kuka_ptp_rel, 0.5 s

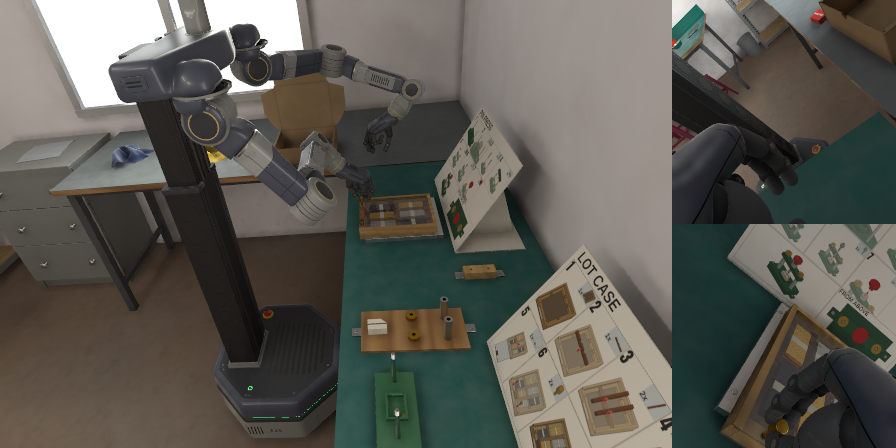R joints -2 41 -90 89 1 -90 92, 382 95 65, 4 2 -100, 100 0 4, 4, tips 14 36 124, 24 53 125, 6 57 125, -10 43 56, -22 42 51. L joints 36 79 -102 55 102 -110 -158, 452 291 141, -4 0 -100, 100 0 -4, 28, tips 15 -25 124, 24 -67 125, 6 -68 125, -10 -40 66, -22 -39 60. Torso joints 662. Base. Camera 441 -1094 782, -11 82 -56, 99 5 -12

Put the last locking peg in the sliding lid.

R: PTP_REL {A1 0.09, A2 -0.33, A3 -0.22, A4 -0.61, A5 -0.33, A6 0.67, A7 0.15}
R: GRIP(0.0)
L: GRIP(28.1)
